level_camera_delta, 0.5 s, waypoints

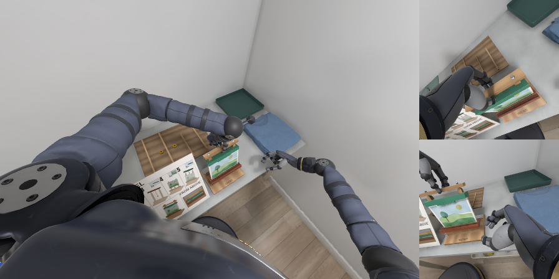R 283 642 297, -74 65 -18, -23 0 97, 25, tips 16 27 124, 23 68 126, 7 67 125, -10 40 66, -22 39 60. L 55 562 349, 12 97 -19, 51 -22 -83, 19, tips 15 -29 124, 24 -63 125, 6 -63 125, -10 -43 56, -22 -41 50. Base. Head 22 55. Camera 1586, 0 82 57, 100 0 0

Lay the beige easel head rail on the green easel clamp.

R499499500500500500499t500500500i500500500m500500500r500500500l500500500 L501503498499500500486t501500500i500501500m500501500r500501501l501502501 B500500500 E499500
